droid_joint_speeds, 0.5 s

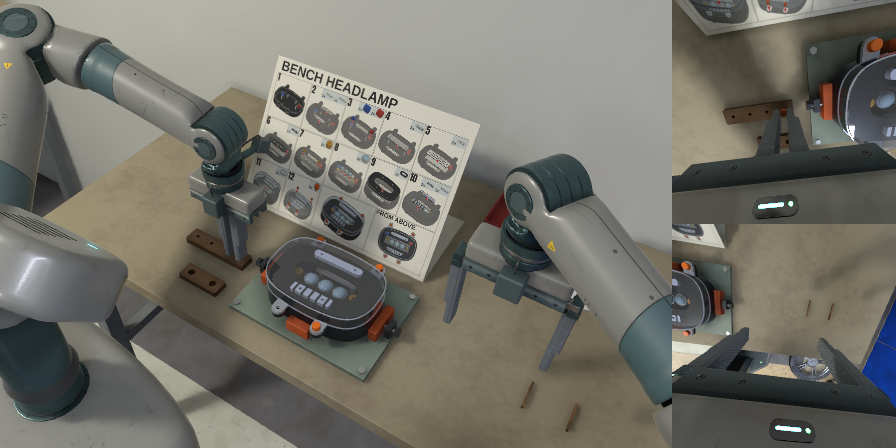R joints 113 53 -86 114 -68 104 -121, 502 -280 168, 0 0 -100, 10 -99 0, 128. L joints 121 44 -116 129 105 -74 84, 464 206 38, 0 0 -100, 11 -99 0, 12. Torso joints 559. Camera -15 -396 840, 57 44 -70, 63 -78 2

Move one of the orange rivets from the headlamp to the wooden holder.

[0.00, 0.00, 0.00, 0.00, 0.00, 0.00, 0.00, 0.00, -0.02, 0.00, -0.01, 0.01, -0.03, 0.01, 0.01, 1.00, 0.000]
